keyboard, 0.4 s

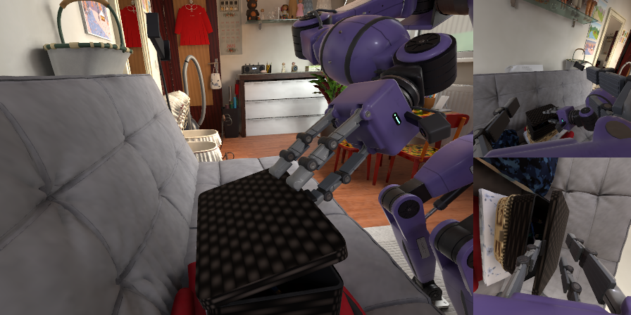R 86 150 304, -75 59 -30, -60 -80 -8, 46. L 303 -166 172, -90 7 44, 39 -32 86, 128. Camera 462, -1 33 94, 100 4 0

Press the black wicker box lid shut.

R> d16 f25 w2 e1 j2 x5
